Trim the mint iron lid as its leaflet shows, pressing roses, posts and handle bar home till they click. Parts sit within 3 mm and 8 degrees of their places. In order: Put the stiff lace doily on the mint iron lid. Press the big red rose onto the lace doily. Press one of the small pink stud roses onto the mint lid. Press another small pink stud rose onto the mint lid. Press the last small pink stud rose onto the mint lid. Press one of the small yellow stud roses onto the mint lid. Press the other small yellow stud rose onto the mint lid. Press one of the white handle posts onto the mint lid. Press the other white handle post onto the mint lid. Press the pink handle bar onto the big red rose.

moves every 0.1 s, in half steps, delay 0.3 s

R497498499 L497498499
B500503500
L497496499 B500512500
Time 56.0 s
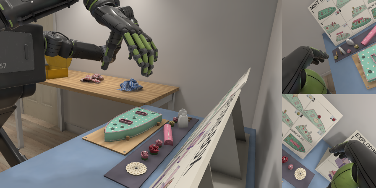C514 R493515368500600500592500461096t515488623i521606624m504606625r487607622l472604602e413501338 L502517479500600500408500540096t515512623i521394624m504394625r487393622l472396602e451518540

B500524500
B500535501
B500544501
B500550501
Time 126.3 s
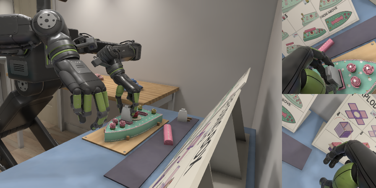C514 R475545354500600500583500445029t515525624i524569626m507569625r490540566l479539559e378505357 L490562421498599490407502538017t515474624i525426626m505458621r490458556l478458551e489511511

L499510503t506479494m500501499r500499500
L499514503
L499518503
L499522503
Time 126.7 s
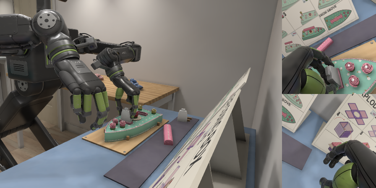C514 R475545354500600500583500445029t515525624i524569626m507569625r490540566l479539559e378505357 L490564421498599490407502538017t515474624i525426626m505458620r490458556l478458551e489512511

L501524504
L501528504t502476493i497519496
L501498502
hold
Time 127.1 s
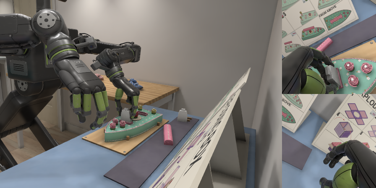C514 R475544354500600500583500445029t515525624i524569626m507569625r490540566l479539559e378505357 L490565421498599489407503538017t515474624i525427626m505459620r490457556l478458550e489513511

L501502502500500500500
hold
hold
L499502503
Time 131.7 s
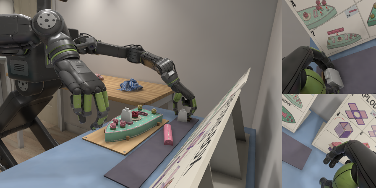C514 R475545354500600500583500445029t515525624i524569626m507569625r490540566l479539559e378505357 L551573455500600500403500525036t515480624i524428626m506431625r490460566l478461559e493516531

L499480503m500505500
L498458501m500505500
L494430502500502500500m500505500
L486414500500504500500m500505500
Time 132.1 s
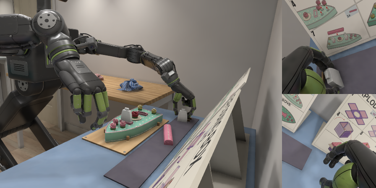C514 R475545354500600500583500445029t515525624i524569626m507569625r490540566l479539559e378505357 L551573455500600500403500525034t515481624i524427626m506436625r490460566l478461559e493516531

L455424494500506500500m500505500e503458515
L421450485498512501500m500505500
L403474480498516501500m500505500
L398490479500518500500t501489499i499506499m500504498r500500499
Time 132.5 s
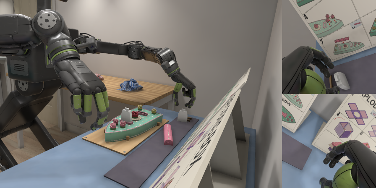C514 R475545354500600500583500445029t515525624i524569626m507569625r490540566l479539559e378505357 L550559455500600500403500526031t515481624i524427626m506443625r490460566l478461559e494510533

L393500479501518502500t500494500i500506500m500502500r499500500
L396502480501518502500t500494500i500506500e500500500
L400510479499516503500t499496500i500504500e500500493
L410520483499514503500t500495500i500506500e500504486
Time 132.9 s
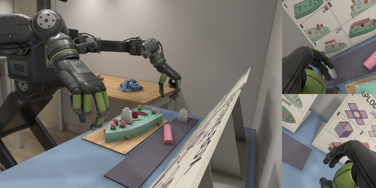C514 R475545354500600500583500445029t515525624i524569626m507569625r490540566l479539559e378505357 L530553450501600500407501537026t515479624i524429626m506449625r490460566l478461559e494506537

L441530491t500495500i500505500r501500500e500514488
L473532496500504500500t500495500i500505500
L493520500t500495500i500506500
Lt500495500i500506500
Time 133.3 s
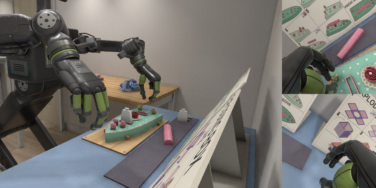C514 R475545354500600500583500445029t515525624i524569626m507569625r490540566l479539559e378505357 L509555446500600500412500547014t515472624i524436625m506449626r489460566l478461559e494506536

Lt500495500i500506500
Lt500495500i500506500
L499498503t500495500i500505500
L513494506t500495500
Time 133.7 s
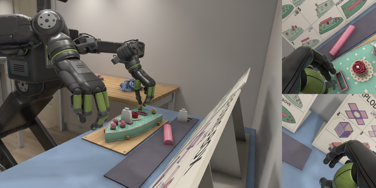C514 R475545354500600500583500445029t515525624i524569626m507569625r490540566l479539559e378506357 L506560445500600500413500549005t515466624i524443626m506449626r490460566l478461559e494509535

L530488509500498500500t499496500
L553482515500494500500t500491497i498506498m500505498r500500499l501500499
L573478519500490500500t501486494i498508496m499507496r500500497l501500498
L584482522500484500500t501487495i498507497l501500497
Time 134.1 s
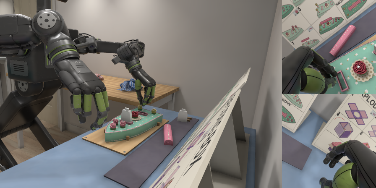C514 R475545354500600500583500445029t515525624i524569626m507569625r490540566l479539559e378506357 L507560445500600500413500549000t516460624i524449626m506449626r490460566l478461559e494509536

L591486522500482500500t501491497i499504498m499504498
L592492523499482498500t501500499i500496500m501496500l501500500e501496490
L592500523499480498500t500516501i502482502m501483501r500500502l500500502e500496486
L586510522499482498500t500527501i501476501m501473501
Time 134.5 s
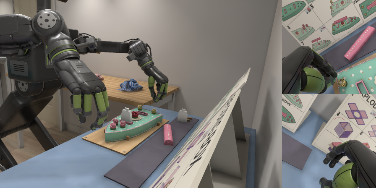C514 R475545354500600500583500445029t515525624i524569626m507569625r490540566l479539559e378506357 L522556449499600500409499542000t515457624i524451625m506451625r491460564l479461557e494507537

L575518520499486498500t500525501i500482500m500478500l500500502
L555518514499492498500t500515500i498486499m500486500r499500501
L533516510l500500501
L513510506
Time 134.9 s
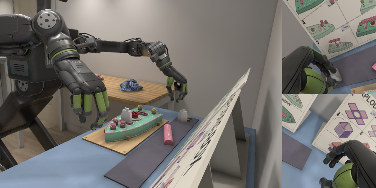C514 R475545354500600500583500445029t515525624i524569626m507569625r490540566l479539559e378505357 L542556453499600500404499529020t515470625i525435627m507435626r491460565l479461558e494507535

hold
L499498503
hold
L499500503
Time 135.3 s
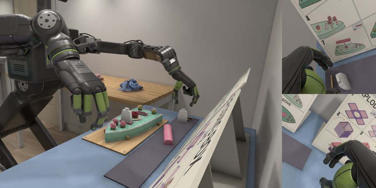C514 R475545354500600500583500445029t515525624i524569626m507569625r490540566l479539559e378505357 L551560455499600500403499525049t515485625i523422626m507422626r490460566l479461559e494510532

L499516503500502500500
L499534503500506500500
L499546503502508499500
L499548503502508499500t500493500i500506500m500506500
L498538501
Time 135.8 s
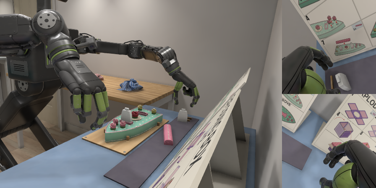C514 R475545354500600500583500445029t515525624i524569626m507569625r490540566l479539559e378505357 L551562455500600500403500526049t515485625i523421626m507421626r490460566l479461559e494510532

L499522503t500493500i500506500m500506500e497508499
L498510504t500495500i500506500m500506500e498500501
Lt500501500i500501500m500506500
Lt500501500m500506500
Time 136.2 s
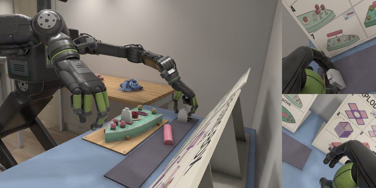C514 R475545354500600500583500445029t515525624i524569626m507569625r490540566l479539559e378505357 L551572455500600501405500531040t515480625i523426626m507426626r490460566l479461559e493516532

L498500501m500506499
Lm500507499
Lm500506500
L499494503m500505500
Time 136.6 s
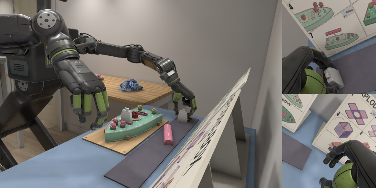C514 R475545354500600500583500445029t515525624i524569626m507569625r490540566l479539559e378505357 L551573455500600501405500531035t515480625i524427626m507432626r490460566l479461559e493515532

L499478503m500505500
L498458501m500506500
L496430501m500506500
L486414500m500506500
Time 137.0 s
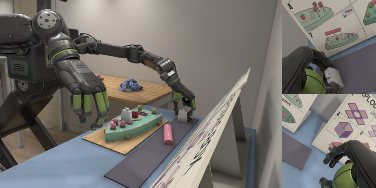C514 R475545354500600500583500445029t515525624i524569626m507569625r490540566l479539559e378505357 L551573455500600501405500531032t515480625i523427626m507439626r490460566l479461559e493515532

L455424494498504501500t500493499i500504499m499502499e503460515
L421450485498510501500t501487497i500507498m499503497r500499498l500500498
L402476483500512500500t501484497i499508499m499504497r500500497l501500497
L396490480500514500500t502484496i499510498m500504497
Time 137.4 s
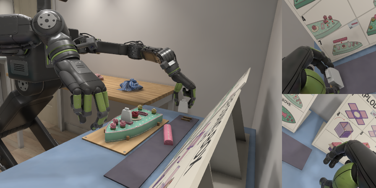C514 R475545354500600500583500445029t515525624i524569626m507569625r490540566l479539559e378505357 L550559455500600501405500531029t515480625i523427626m507446626r490460566l479461559e494510533

L395498478499514503500t502484496i498512497m500504498r500500497l501499497
L395502478499512503500t503483495i498516496m500504498r500500497e501500497
L399510480501512502500t504481495i498517496l500500498e500498488
L410518483500510500500t504479494i498518496m500503498r500499497l500500498e502504484
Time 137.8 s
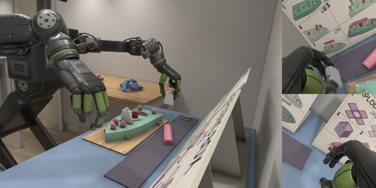C514 R475545354500600500583500445029t515525624i524569626m507569625r490540566l479539559e378505357 L530553451501600500408501539022t514475624i524426626m506451623r490460563l479461557e494506538

L441528491498506501500l500500498
L474532498t505477493i497521495m499504499r500499497l500499498
L493522500l500499498
hold
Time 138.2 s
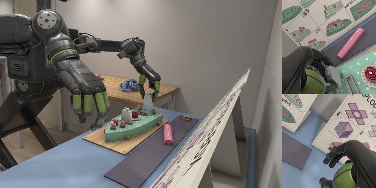C514 R475545354500600501583501445029t515525624i524569626m507569625r490540566l479539559e378505357 L509555446500600500412501547019t514474624i524426626m506454621r490460560l479460554e494506536

Lt505479494r500499499l500499499
hold
L498498504
L496502505494494502500r500499499
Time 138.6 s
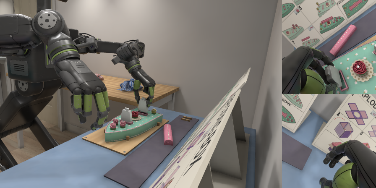C514 R475545354500600500583500445029t515525624i524569626m507569625r490540566l479539559e378505357 L505560445500600499412500548016t514473624i524425626m505458620r490459557l478459551e494509536

L496504508489486502500
L494506509487482502500
L496508508491488501500
L498510504
L498510501
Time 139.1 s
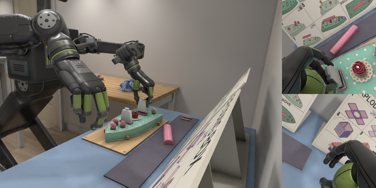C514 R475545354500600500583500445029t515525624i524569626m507569625r490540566l479539559e378505357 L505561446499600494409501541016t514473624i524425626m505458620r490458556l478458551e494510537

L498510501t506479494
L499510503
L499508503
L498512504
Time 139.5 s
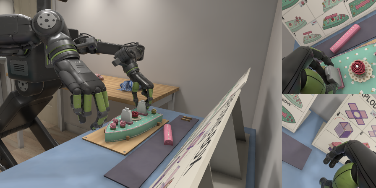C514 R475545354500600500583500445029t515525624i524569626m507569625r490540566l479539559e378505357 L504563446498600491408502538016t514473624i524425626m505458620r490458556l478458551e494513538

L499516503
L501520504
L501524504
L498526504
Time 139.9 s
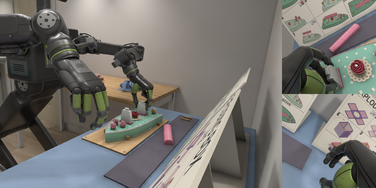C514 R475544354500600500583500445029t515525624i524569626m507569625r490540566l479539559e378505357 L504564446499600490408503538016t515473624i524425626m505458620r490458556l478458551e494514538

L501500502500500500500t503476492i498519496
L499498503501500502500
L501502502
hold
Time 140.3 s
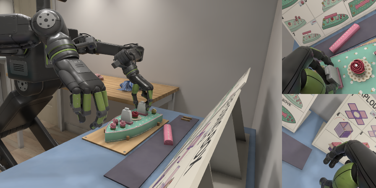C514 R474544355500600500583500445029t515525624i524569626m507569625r490540566l479539559e378505357 L504564446499599490408503538016t514473624i524425626m505458620r490458556l478458551e493514538

hold
hold
L499500503t503481494i498516497
Lt501493498i499506499
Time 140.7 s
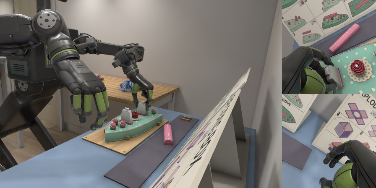C514 R475545354500600500583500445029t515525624i524569626m507569625r490540566l479539559e378505357 L504564446499600490408503538016t514473624i524425626m505458620r490458556l478458551e493514538

L499498503t500501500i500499500m500499500
Lt500503500i500497500m500497500
L499496503t500505500i500495500m499495501
L499492503t501513500i500488499m498476504r500502503l500500502
L499478503t501510500i500492499m500471505r500502506l500501503
L498464501t501503501i500501500m501477504r500502506
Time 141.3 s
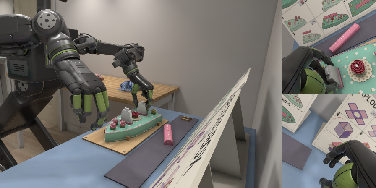C514 R475545354500600500583500445029t515525624i524569626m507569625r490540566l479539559e378505357 L504564446499600490408502538020t514475624i524423626m505457620r490458556l478458551e493514538

L500444500500498500500t501497501i499508500m503489502r500500503l501502505
L506430491501496502500i499511500r500500502l501501503
L529448467503492501500t500498500m501498500r500500502l500500503e501466454
L550476441504488499500l500500502e494478422
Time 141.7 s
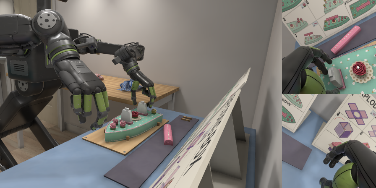C514 R475545354500600500583500445029t515525624i524569626m507569625r490540566l479539559e378505357 L504560446499600490408502538048t514485624i524415625m504430625r490460561l478459554e494512538

L561492429507484500500r500500502e488488410
L561498429506482501500r500500502e482494399
L561500429504480499500l501500501e472498396
L559502430505480497500e460498392
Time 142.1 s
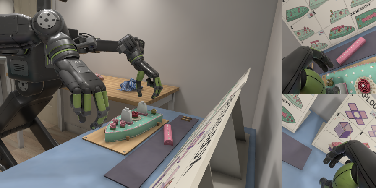C514 R475544354500600500583500445029t515525624i524569626m507569625r490540566l479539559e378505357 L510550439499600493405501533041t515481625i523425625m506426625r490460564l478460558e493506529

L551514440505482497500
L542528451503484498500
L525550472503488498500
L509570492
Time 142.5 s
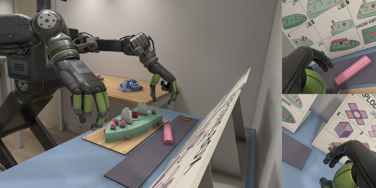C514 R475545354500600500583500445029t515525624i524569626m507569625r490540566l479539559e378505357 L524550422499600498402499519041t515481625i523425625m506425625r490460566l479460559e487504506

L502566503501496497500
L501546504
L497522502
L498506504
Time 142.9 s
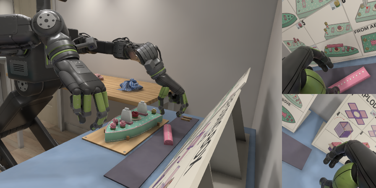C514 R475545354500600500583500445029t515525624i524569626m507569625r490540566l479539559e378505357 L530561415499600501401499510041t515481625i523425625m506425625r490460566l479460559e479510491

hold
hold
L498514504498502501500
L496528505
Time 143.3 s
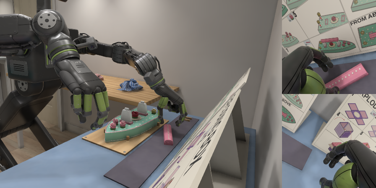C514 R475545354500600500583500445029t515525624i524569626m507569625r490540566l479539559e378505357 L530567415500600501400500509041t515481625i523425625m506425625r490460566l479460559e478513490

L496538505499502498500
L496540505499502498500t500495500i500505500m500505500
L496530505
L498518504t500495500i500505500m500505500
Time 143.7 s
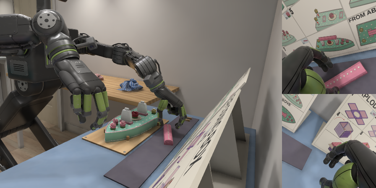C514 R475545354500600500583500445029t515525624i524569626m507569625r490540566l479539559e378505357 L530571415499600500401499510041t515481625i523425625m506425625r490460566l479460559e478515491

Lt500495500i500505500m500505500
Lt500495500i500505500m500505500
Lt500495500i500505500m500505500
Lt501494498i500503499m500502499
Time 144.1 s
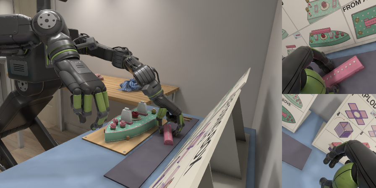C514 R475545354500600500583500445029t515525624i524569626m507569625r490540566l479539559e378505357 L530578416500600500401500511032t515477625i523430625m506430625r490460566l479460559e478519491

Lt502481494i499508497m500507496r500500498l500500498
Lt503470489i498514495m500513494r500500497
L498494504t503468488i498516495m500515494l500500497
L498480504r500500497e503484501
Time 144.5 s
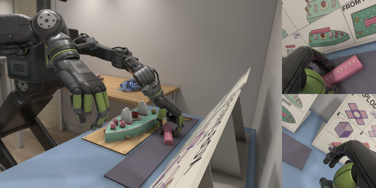C514 R475545354500600500583500445029t515525624i524569626m507569625r490540566l479539559e378505357 L530578416500600500401500511027t515475625i524433626m506433626r490460566l479460559e478519491

L496458505m499515494r500500497l501500498
L492430505i498516495r500500497l501499498
L490410507r500500497l500499498
L487398509500506500500
